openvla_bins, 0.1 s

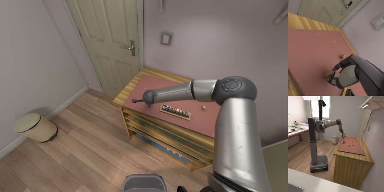R 37 51 672, 0 67 74, 22 -72 65, 8, tips 13 24 104, 13 52 105, 6 37 57, -8 34 51. Base. Head 0 48. Camera 1433, 0 -67 -74

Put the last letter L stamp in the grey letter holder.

135 123 121 123 132 128 0 128 127 128 127 129 129 128 128 128 128 128 128 128 128 128 128 128
